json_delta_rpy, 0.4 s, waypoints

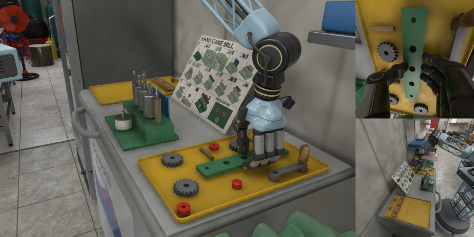R 545 -589 895, 6 17 -98, -35 -92 -18, 30, tips 0 -28 175, 30 25 177, 0 26 177, -30 26 178. Base. Camera -67 -924 1286, 65 65 -39, 70 -71 0

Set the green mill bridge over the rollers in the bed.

{"arm": {"position": {"x": -2.1, "y": 16.7, "z": 72.6}, "rotation": {"roll": -0.2, "pitch": 0.0, "yaw": 3.9}, "grip": 0.10, "thumb": {"thumb_x": 0.0, "thumb_y": 23.4, "thumb_z": -9.4}, "index": {"index_x": 0.0, "index_y": -10.8, "index_z": -2.9}, "middle": {"middle_x": 0.0, "middle_y": -11.9, "middle_z": -3.1}, "ring": {"ring_x": 0.0, "ring_y": -11.9, "ring_z": -3.3}}}
